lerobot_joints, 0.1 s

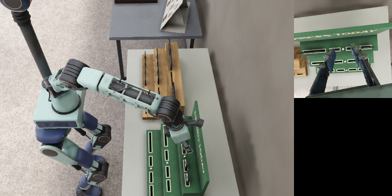R joints 54 39 34 64 -9 67 -36, 603 -318 308, 33 6 -94, 17 -99 0, 46. Torso joints 342. Base. Camera 447 -860 1310, 0 61 -79, 100 -1 -1
{"j1.pos": 53.5, "j2.pos": 38.6, "j3.pos": 34.4, "j4.pos": 63.7, "j5.pos": -9.4, "j6.pos": 67.3, "j7.pos": -35.6, "grip.pos": 33, "t1.pos": 341.9, "forward.pos": 0.0, "left.pos": 0.0, "turn_left.pos": 0.0}

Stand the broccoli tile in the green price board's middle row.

{"j1.pos": 53.2, "j2.pos": 34.7, "j3.pos": 36.5, "j4.pos": 71.3, "j5.pos": -8.1, "j6.pos": 64.3, "j7.pos": -37.3, "grip.pos": 33, "t1.pos": 341.9, "forward.pos": -0.1, "left.pos": 0.2, "turn_left.pos": 0.0}
